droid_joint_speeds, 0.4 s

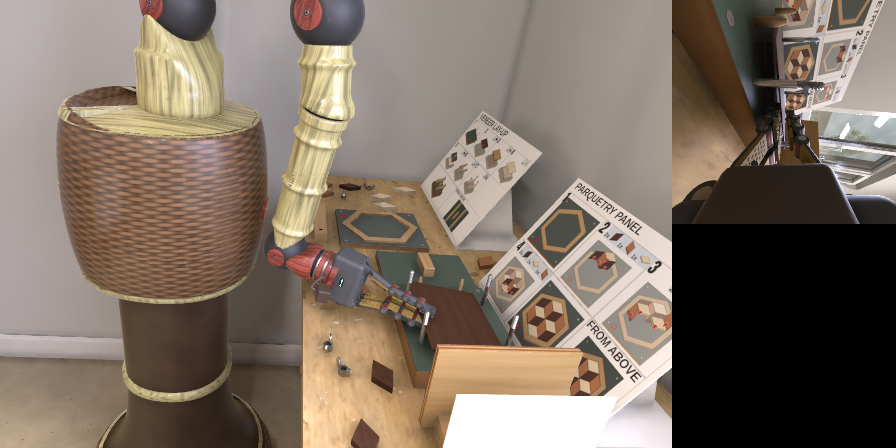R joints 30 39 83 70 -9 -92 -97, 514 -229 63, 92 -35 -18, 19 1 98, 7. Torso joints 395. Base. Camera 326 -933 556, 3 90 -43, 99 2 10

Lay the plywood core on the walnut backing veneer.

[0.01, 0.00, 0.01, 0.01, -0.01, -0.02, 0.00, 0.88, 0.000, 0.000, 0.000, 0.000]
